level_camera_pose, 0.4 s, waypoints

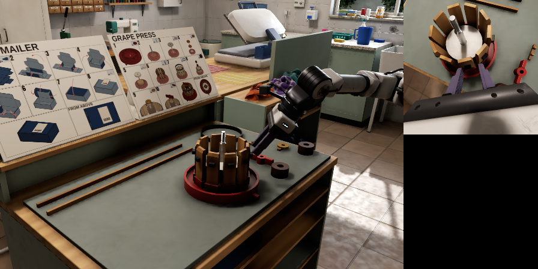R 157 399 902, -56 82 7, 12 -1 99, 36. Base. Camera 1412, 1 37 93, 100 -2 0
R539600476444582507512499599036 B500500500

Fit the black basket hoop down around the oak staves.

R540595495460589523551501586024
